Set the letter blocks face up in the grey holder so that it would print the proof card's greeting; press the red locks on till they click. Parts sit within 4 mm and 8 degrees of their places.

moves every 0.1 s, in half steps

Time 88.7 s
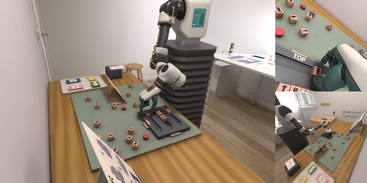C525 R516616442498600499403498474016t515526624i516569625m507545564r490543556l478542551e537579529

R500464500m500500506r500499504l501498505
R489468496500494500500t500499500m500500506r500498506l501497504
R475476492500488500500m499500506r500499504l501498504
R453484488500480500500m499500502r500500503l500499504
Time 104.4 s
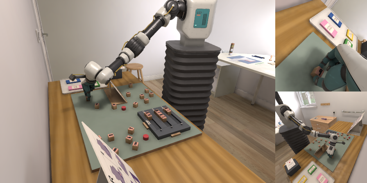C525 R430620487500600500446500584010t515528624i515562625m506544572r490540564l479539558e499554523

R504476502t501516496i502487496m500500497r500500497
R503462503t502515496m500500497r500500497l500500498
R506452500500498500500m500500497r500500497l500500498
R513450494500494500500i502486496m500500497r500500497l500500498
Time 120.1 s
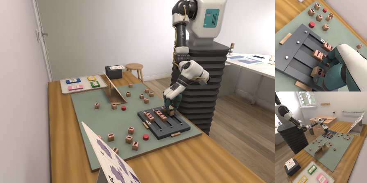C525 R546615443500600501408500460009t515530624i515562625m507545562r490543556l478541551e574578532

R501508504
R501508504
R500506506
R500506506
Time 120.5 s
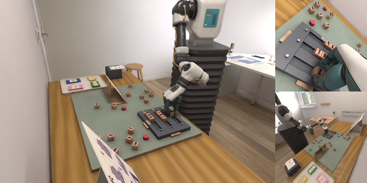C525 R546617443499600501408500460009t515530624i515562625m507545562r490543556l478541551e574578533

R500502506
R501500504
hold
hold
R501500502t501508498i501492498
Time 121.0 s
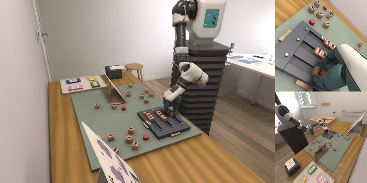C525 R545617444499600501408500460009t515530624i515562625m507545562r490543556l478541551e574579533

Rt501500500i500499500
R501500502t500498500i500502500
R501496502t500496500i500504500
R503488503t500496500i500504500
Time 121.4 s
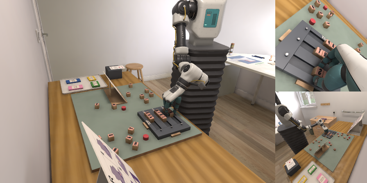C525 R545618444499600501408500460012t515527624i515564626m507545562r490543556l478541551e574579533

R503478503i500503500
R501470502t500499500i500502500m500499505r500498504l500499501
R498464501t500499500i500503500m500499506l501498505
R486470502500494500500t500499500m499501507r500498507l500499504
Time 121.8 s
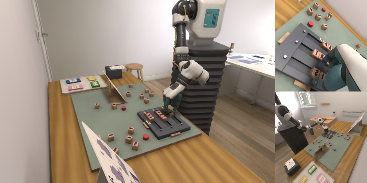C525 R545613444499600501408500460017t515524624i515568626m507544566r490541559l478540553e574578533

R470480502500488500500m499500506r500500504l500499503
R447490503500480500500m499500505r500500504l500500502
R429494500500476500500m500499504
R412494502500470500500m500500502r500500502l501500502
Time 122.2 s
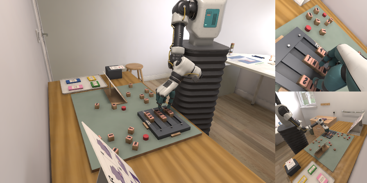C525 R535611444499600501414500449018t515524624i515571626m506544573r490541564l478540556e564579535

R400496504500464500500r500500502
R395494503499462498500m500500501l500500502
R395496503499462498500r500499501l500500502
R395494503498464501500
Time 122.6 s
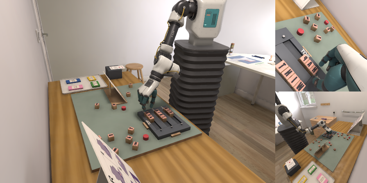C525 R514611444500600501430501429018t515524624i515571626m506543574r490541566l478539559e541575540

R395496506498464501500
R395496506500464500500
R394496509499466498500
R396496510497466500500
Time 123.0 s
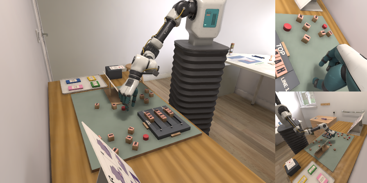C525 R495611445499600501447501415018t515524624i515571626m506543574r490540566l479539559e522565545

R394496514497468500500
R396496520500470500500
R396494526500472500500
R400494533500474500500
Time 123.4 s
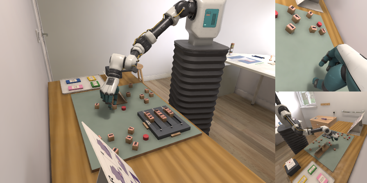C525 R473611448500600501468501405018t515524624i515571626m506543574r490540566l479539559e510554545

R407496542498480501500
R424496552498488501500
R440496559500496500500
R459496556500502500500
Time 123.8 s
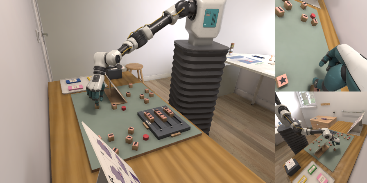C525 R453611458500600500479500402018t515524624i515571626m506543574r490540566l479539559e504545545

R473496549500506500500
R487496534500506500500
R495494522
R502496511
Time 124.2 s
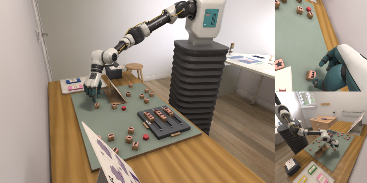C525 R448611465500600500476500403018t515524624i515571626m506543574r490540566l479539559e500541552

hold
hold
hold
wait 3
R505494503
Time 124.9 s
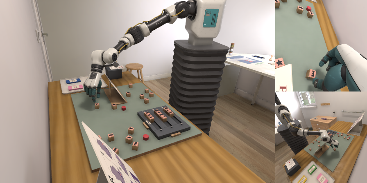C525 R448611466500600500476500403018t515524624i515571626m506543574r490540566l479539559e499541552

hold
hold
R504496502
hold
R503506500500504500500
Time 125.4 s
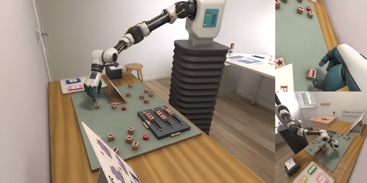C525 R448611466500600500476500403018t515524624i515571626m506543574r490540566l479539559e499541553

R503522500500506500500
R503534500500506500500
R503536500
R503530500t500505500i500494500
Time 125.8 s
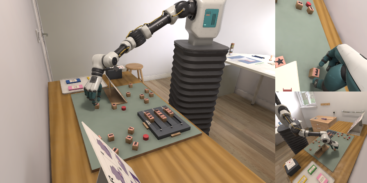C525 R448617466500600500473500404018t515524624i515571626m506543574r490540566l479539559e503546549

R506520500
R505506503t500505500i500494500
R504498505t500504500i500493500
Rt500504500i500498500
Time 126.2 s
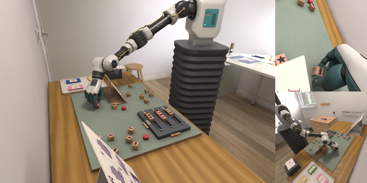C525 R448621465500600500473500404011t515528625i515565626m506543574r490540566l479539559e505547547

R504496502t500502499i500495498
R504492502t501508498i502490497m500500498r500500498l500500499
R504482502t501513496i502485495m500500497r500500497l501500497
R503468503t501515496m500500497
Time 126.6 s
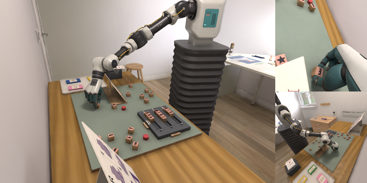C525 R448620465500600500473500404010t515528624i516563625m506543573r490540565l478539559e504547547

R503454503t501516496i502486496m500500497r500500497
R506450495m500500497r500500497l500500498
R510454481500498500500m500500497l500500498
R517466462500496500500t501514496i502485495m500500497r500500497l500500498
